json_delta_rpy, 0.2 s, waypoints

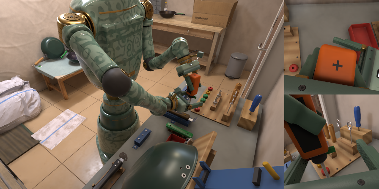R 504 56 186, 50 86 -10, 86 -50 0, 90. L 496 65 249, 61 -23 -76, -34 -94 0, 42. Base. Camera 667 -634 700, -46 66 -60, 82 57 0

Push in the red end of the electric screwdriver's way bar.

{"right": {"position": {"x": -9.4, "y": -6.8, "z": -1.4}, "rotation": {"roll": -0.3, "pitch": 0.4, "yaw": -0.5}}, "left": {"position": {"x": -1.2, "y": 0.2, "z": 0.7}, "rotation": {"roll": 0.1, "pitch": 0.3, "yaw": 0.0}, "grip": 0.29}, "base": {"forward": 0.1, "left": 0.1, "turn_left": 0.0}}
